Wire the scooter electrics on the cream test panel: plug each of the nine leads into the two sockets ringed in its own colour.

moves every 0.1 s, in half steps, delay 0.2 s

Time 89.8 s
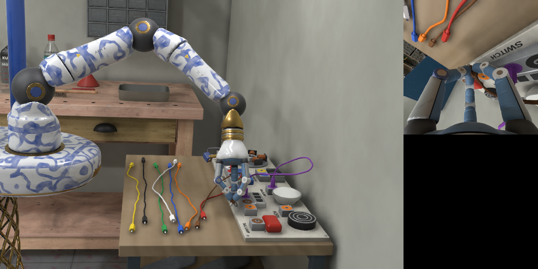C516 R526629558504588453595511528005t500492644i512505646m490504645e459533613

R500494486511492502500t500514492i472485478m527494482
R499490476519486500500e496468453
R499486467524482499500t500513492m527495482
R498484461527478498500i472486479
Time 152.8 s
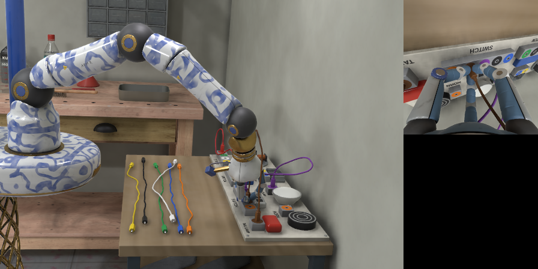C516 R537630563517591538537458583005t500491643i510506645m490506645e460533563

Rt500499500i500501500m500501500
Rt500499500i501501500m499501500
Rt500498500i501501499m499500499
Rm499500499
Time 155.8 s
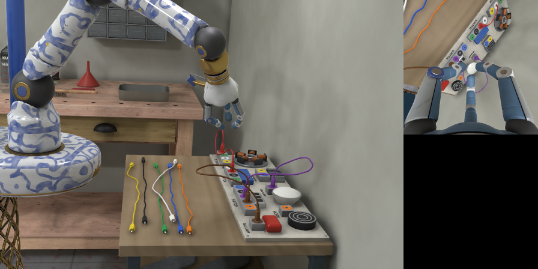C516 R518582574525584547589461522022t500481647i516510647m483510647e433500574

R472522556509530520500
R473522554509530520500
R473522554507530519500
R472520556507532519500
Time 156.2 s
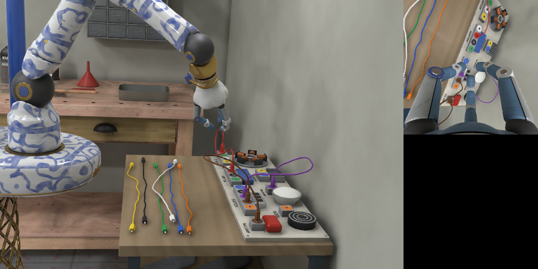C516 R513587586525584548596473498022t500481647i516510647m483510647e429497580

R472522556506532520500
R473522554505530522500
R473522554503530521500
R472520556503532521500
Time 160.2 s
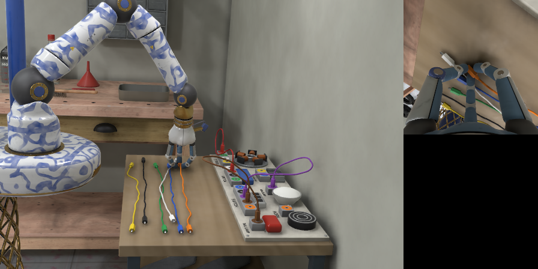C516 R488638645497596528511528405015t500483646i512507647m487507646e442514619

R499494506506500501500t500508497i492496495m509496495
R498478503t500508497i490495495m510495495
R500464500t500507497i490495494
R500474500t500507497i489495494m511495494
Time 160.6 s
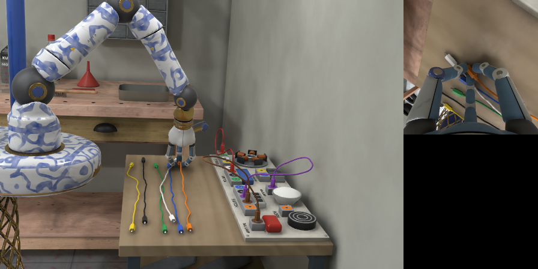C516 R488636647496594533511533406010t500486645i511505646m488506646e442513616

R500490500t500507497i488494493m512494494
Rt500508497i487493493m513493493
Rt500508496i486493492m514493492
Rt500509496i485493491m515493492
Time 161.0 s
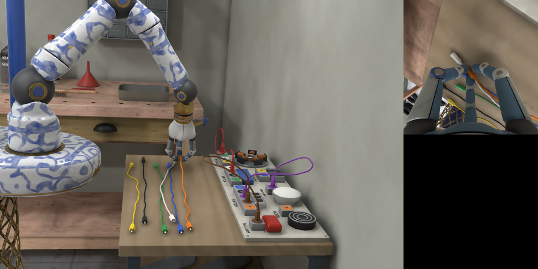C516 R488633647496594533511533406009t500488645i511505646m488506646e440511616

Rt500510495i484492490m516492491
R502492497501498498500t500510494i483492489m517492490
R506478494500494496500t500511494i482491488m518491489
R511456486500488493500
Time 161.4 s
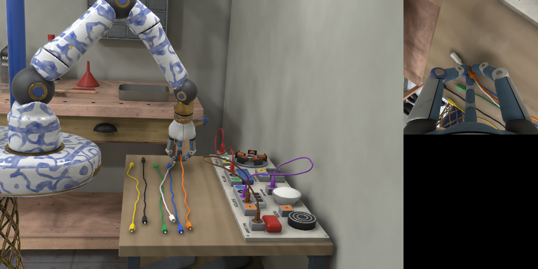C516 R488632646496594533511533406008t500488645i510505645m488505645e440510615

R516430477500482488500t500512493i480490487m520490487
R521412473500478486500
R522402472498476485500t500513492i478489485m522489485
R526402469497476482500
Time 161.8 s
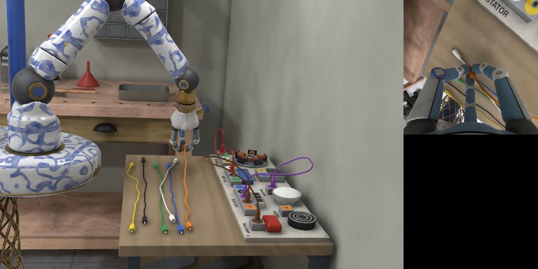C516 R491618642500595533526532409007t500488644i510505645m489505645e433503610

R529406464497476482500t500515492i477488484m523488484
R535412456497476482500t500515491i476488482m524488483
R543420449495476481500t500516491i475487482m525487482
R550432439495476481500
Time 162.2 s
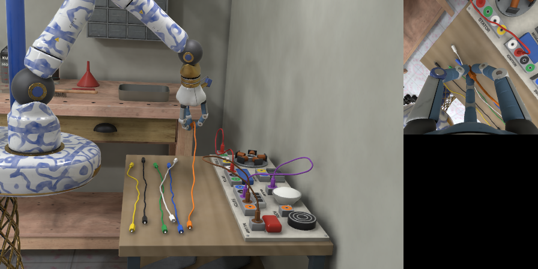C516 R498597634508595532546525415007t500489644i510505645m489505645e425496603

R556444433494476482500
R559454428493478481500
R564464424491478480500
R566472421489478479500
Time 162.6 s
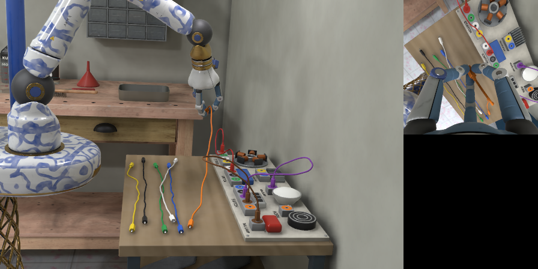C516 R510584619516594530563513424007t500489644i510504645m489505645e425495598

R567480419489478479500
R567484419489478479500e533518485
R567486419487478480500
R567488419485478479500
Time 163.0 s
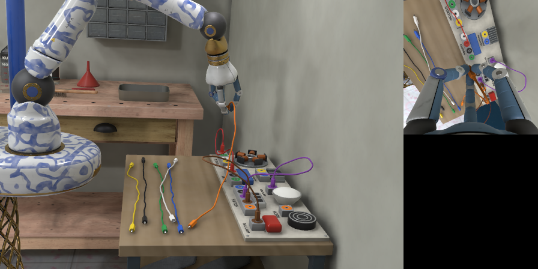C516 R525579602525593526576497435007t500489644i510504645m489505645e432498594

R566490416484478481500m526488482
R566494416484478481500
R567500419484478481500
R564514424482478479500
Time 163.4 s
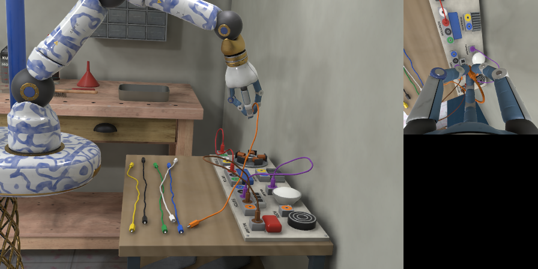C516 R540577584535591521584479451007t500489644i510504645m489505645e440504588

R556534433479476480500
R545558446478476482500
R536580457480476483500i475488482
R529594464480476483500
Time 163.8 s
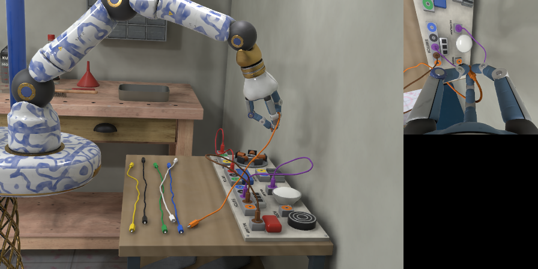C516 R552584569544589515588462471007t500489644i510504645m489505645e449512581

R524600468477476484500t500517490i475487481m525487482
R522602472477476484500
R520602475479478485500
R517590480482482487500
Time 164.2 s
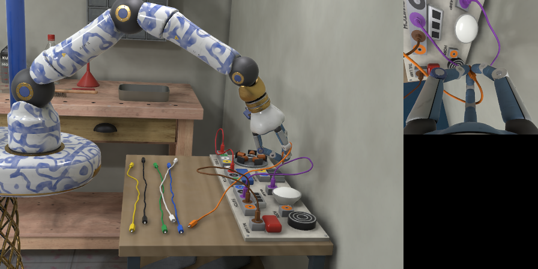C516 R559605561552585510586449494007t500489644i510504645m489505645e455520575

R511578486486486492500
R506558494493492496500
R501536498
R499518502
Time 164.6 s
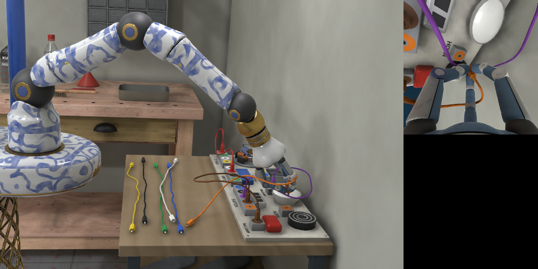C516 R562622557556582507582443509007t500489644i510504645m489505645e459529569

hold
R499502502
hold
hold
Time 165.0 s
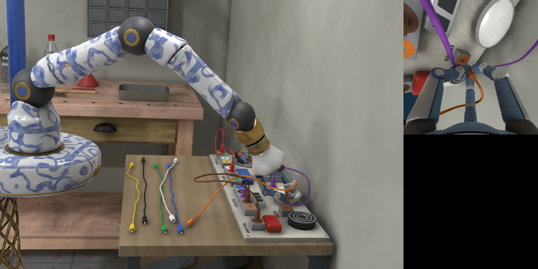C516 R562624557557582507582443509007t500489644i510504645m489505645e460530568

hold
R499508502498500515500
R499516502496500528500
R503516502498500522500
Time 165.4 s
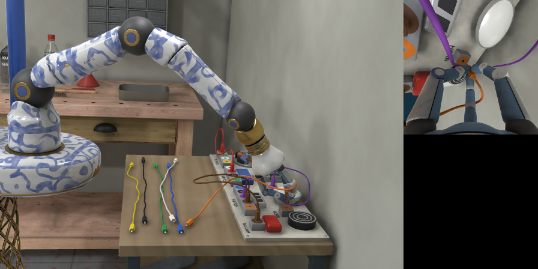C516 R562625557553585507584447509007t500489644i510504645m489505645e461531570

R507510497
R503506495
R500508500
R500512500
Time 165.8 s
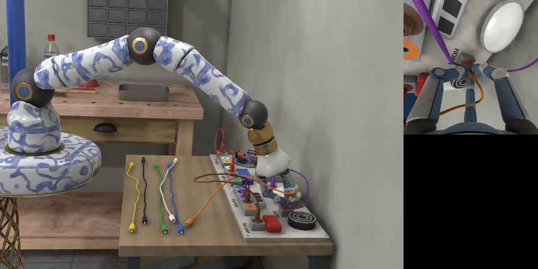C516 R562628557544589506589455509007t500489644i510504645m489505645e464537574

R500514500
hold
hold
R502516501
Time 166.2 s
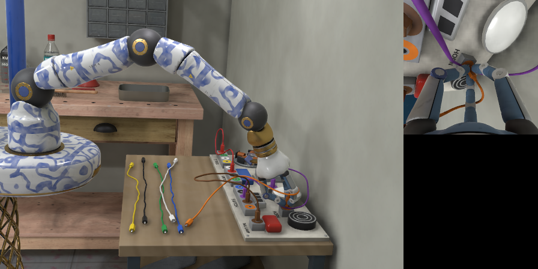C516 R562629557545589506589455509006t500490644i510505645m489506645e465537573

R502522501t500522485i468482472m532482472
R502526501t500524484i466481469m534481470
R501526503m534481469
R502524501i466480468
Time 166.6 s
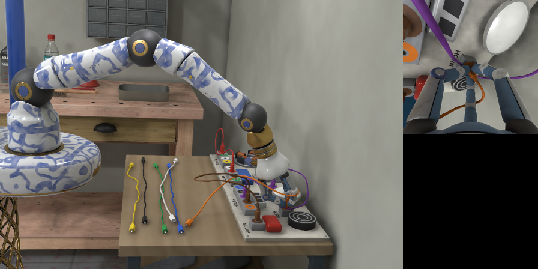C516 R562630557545589506589455509005t500491643i509506645m489506645e465538573

R503522499
R503522499
hold
R503522502
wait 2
R502512501
R500504500t500521486i467480469
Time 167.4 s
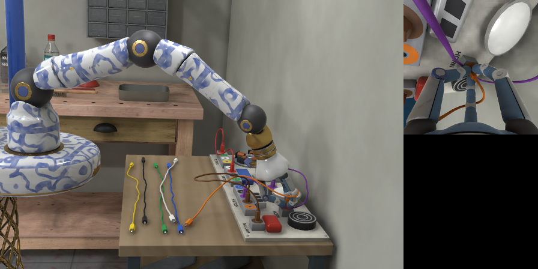C516 R562630557545589506589455509005t500492642i509506645m489507645e465538573

R500502500t500514491i474484479m526484479
Rt500501499i491495494m510494494
Rt500491504i505503501m496502501
Rt500489504i507504501m494504501
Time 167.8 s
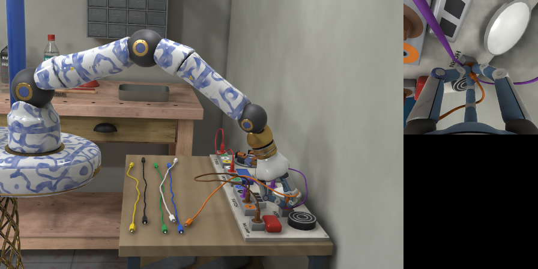C516 R562630557545589506589455509006t500491643i510506645m489506645e465538573

Rt500488505i507504501m494504501
Rt500486505i506503501m494504501
R497500501t500483506m495504501
R494492499t500481506i502501500m495503501
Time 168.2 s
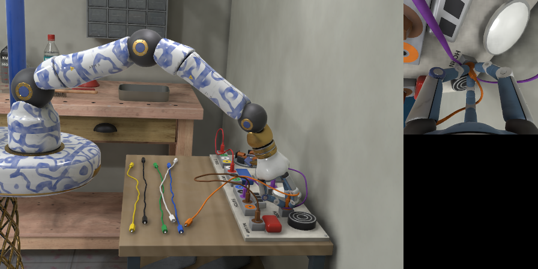C516 R562629557545589506589455509018t500488643i517510646m483510646e465538573

R482478498t500475505i506504500m491506500
R468466494t500475503i507504500m489506500e478454505
R459446494t500487500m490506500
R455434493t500504498i503502500
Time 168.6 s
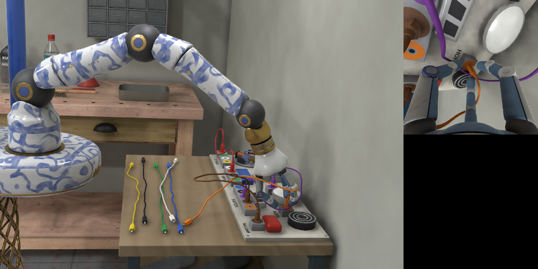C516 R558625557544589506589455509044t500464649i522513647m476514647e462532574

R458420495t500508498i496498499m501499499
R467410496t500520494i481489492m520488492
R473404498498496503500t500527488i468482480m535479481
R474404496494494506500t500529486i467481476m536479477
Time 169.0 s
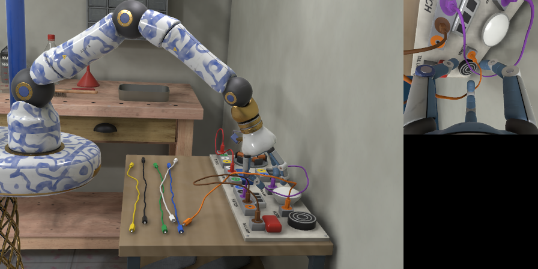C516 R550608556545589506589455509038t500470646i520511645m475515645e453517575

R475410494488488511500t500491504i516510507m488507506
R475420494482482517500t500486508i513510511m488509510
R474428493478480520500t500491507m491508509
R468436494478478520500t500501502
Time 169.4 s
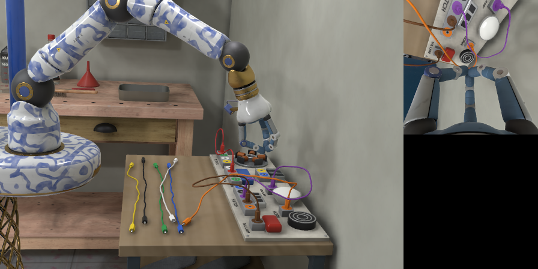C516 R544589554538593502590463521020t500478644i513507643m485508643e446510578

R457450490477476521500t500506500i498499500m502499500
R446470485479476522500t500513495i486492493m513492493
R433492482481476523500t500502500i500500501m500500501
R427514481482476524500i503502502m498501502
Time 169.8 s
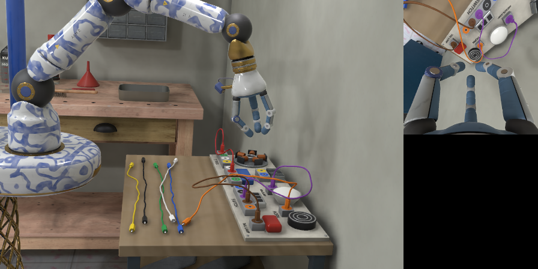C516 R534579552525597492589480541017t500483645i513508645m486508645e443506581

R433538482482474524500
R441560485484472525500
R449580487489472526500
R458590488492472524500e523518505
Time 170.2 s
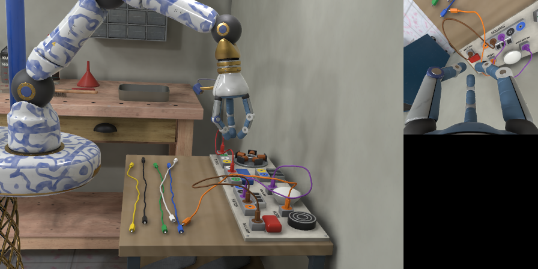C516 R519587548510598483581502559021t500482647i516509647m484509647e439503583

R462596488495470520500e527524502
R461598490497470520500
R461598490500470519500
R464596490502470515500
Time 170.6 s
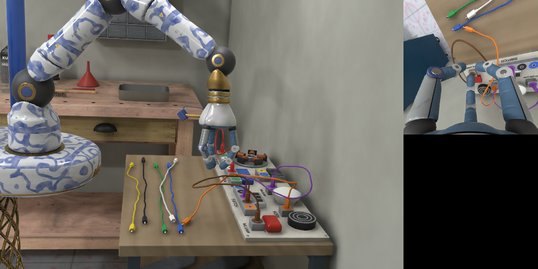C516 R510607545498598480564516575021t500481647i516509647m484509647e444508582

R467592489503472514500
R472582492503478511500
R482560496503486507500
R490534496502492504500
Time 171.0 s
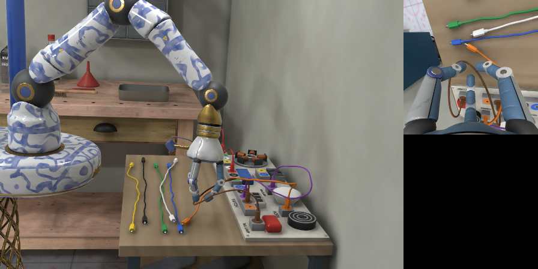C516 R503627543492598481546521586021t500481647i516509647m484509647e451515579

R497514498
hold
R499500502t500499500
hold
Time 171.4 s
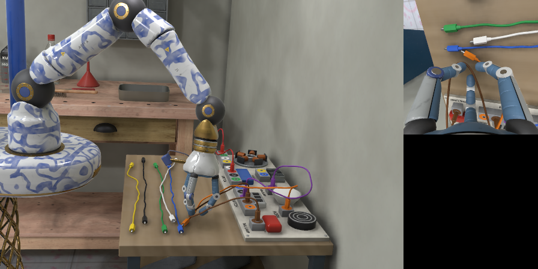C516 R502632543491598481542521588021t500481647i516509647m484509647e452517577

hold
hold
R490502501500494500500
R480506502501488498500
R477506500501488498500
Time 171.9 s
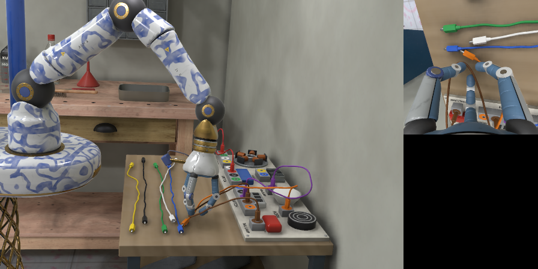C516 R501632543491598481542521588021t500481646i516509647m484509647e452516577

R478506498500488500500
R485510498500492500500
R490514496
R496520495
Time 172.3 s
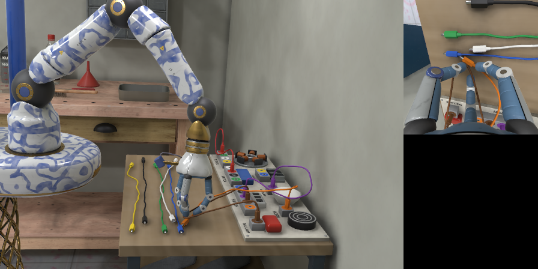C516 R497634543493598481534520592021t500482646i516509647m484509647e450514577

R497522493t500497502
R495514492t500496502
R495510490t500494503
R494510487
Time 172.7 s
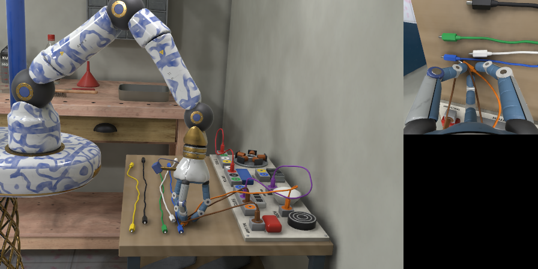C516 R497637542494598481533520592019t500485645i516509647m483509647e451516576

R494512487t500495504i497498500m503499500
R495514490496500502500t500498504i495497500m505497500
R495516490490500505500t500498504
R495518492487500506500t500497504i495497500m505497500
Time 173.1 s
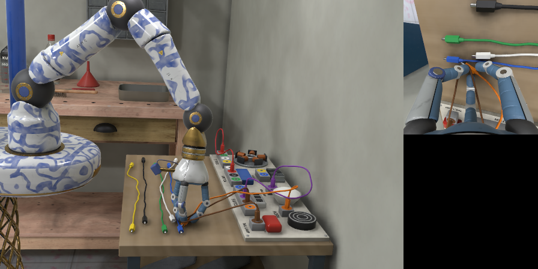C516 R496637540494598480533521592014t500490643i515509647m485509647e452516576

R495516492488502504500t500497505i495497500m505497500
R497510493491502504500t500496505i495497500m501500500
R497502493t500496505i499499499m501500499
R497486493499500502500t500498504
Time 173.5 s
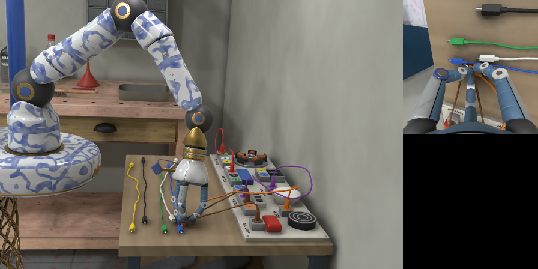C516 R495637539491595471533530590004t500496642i511507648m488506648e453518581

R496472495t500499503
R497478498t500500502
Rt500502502
R499498497
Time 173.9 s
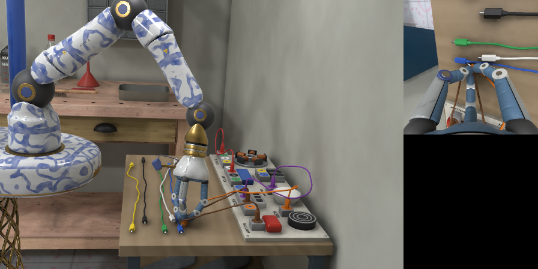C516 R495633538490595470533531589003t500497645i511507647m488507647e451515582

Rt500501499i495496497m506496497
Rt500507495i485491492m515491492
R502500504500498500500t500503496i489493493m512492493
R505500508504494498500t500493500i498498497m503498497
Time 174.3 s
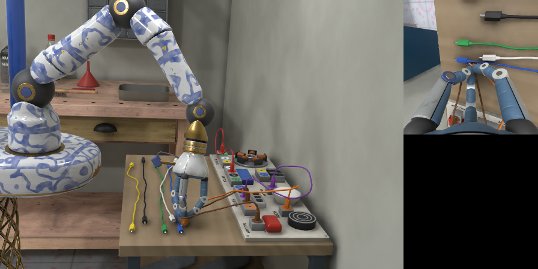C516 R495633538490595470533531589001t500499645i510506647m489507647e451515581

R508498514509490496500t500484501i505503500m495503500
R510498518514488497500t500483502i507505501m493505501
R510498518514488497500t500484502i507506501m492506501
R509498515511490497500t500489502i504503501m493505501
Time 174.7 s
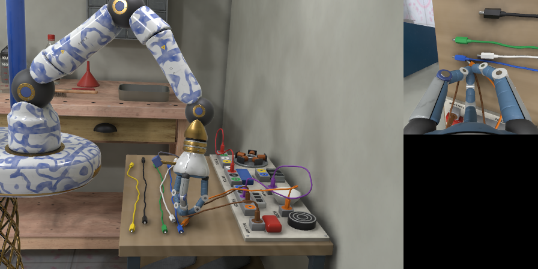C516 R496633540493596474528527592007t500490645i511506645m489506646e450514579

R506498509506494499500t500492501
hold
Rt500506498i494496497m507496497
Rt500515495i485491492m517490492
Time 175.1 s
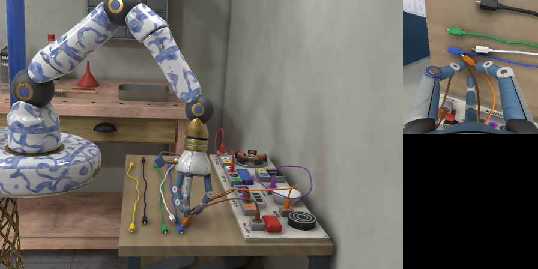C516 R498632543495598480523521595027t500477647i517510647m481511647e449513577

Rt500522490i477487485m525486485
Rt500498502i506503503m496502503
Ri511507506m490507506
Rt500490505i514509507m488509507
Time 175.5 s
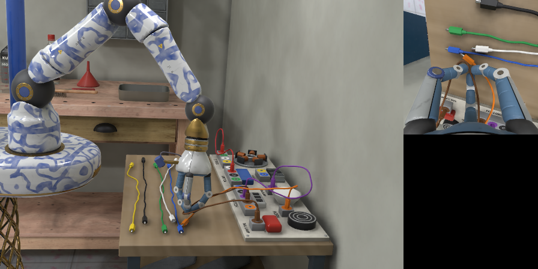C516 R498632543495598480523521595001t500489643i506503641m493502641e449513577

Rt500496502i507504503m494505503
R498500499t500499500i501501500m499501500
R492510495501510498500t500501499i498499499m501499499
R487520490503520499500
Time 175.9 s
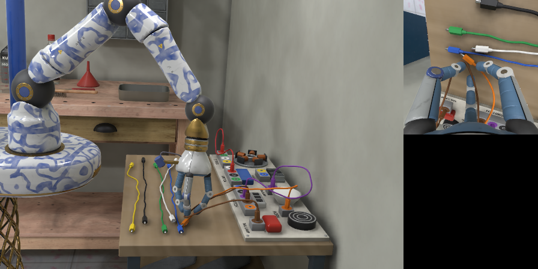C516 R498632543495598480523521595026t500480647i518511648m482511648e449513577

R490524489502516501500
R495522492
R495514492
R495508492
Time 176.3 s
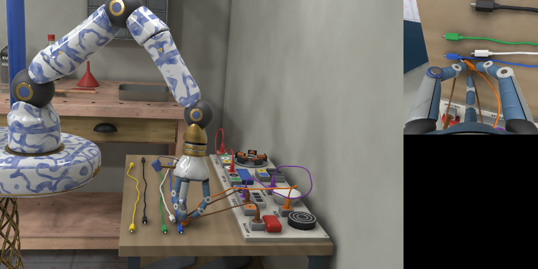C516 R496636541494598481532520593022t500483646i517510647m483510647e451515575

R495510490t500496502m501500499
R493510489t500497503i498499500m503499500
R495512490496500502500t500500503i496497500m505497500e510508511
R495514492491500504500
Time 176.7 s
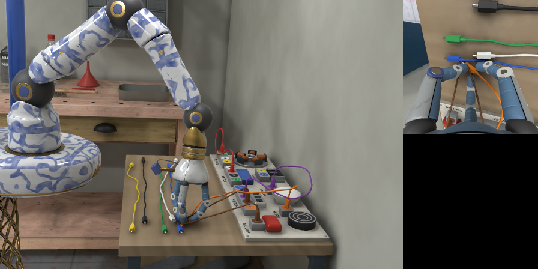C516 R496637540494598481532520593020t500485644i517510647m483510646e451516574

R496516495488500504500t500494503i496497500m505497500
R494516494488500504500i499500500
R494510494491500504500t500501500i490495494m511494494
R496500495493502503500t500509497i480489487m521489486
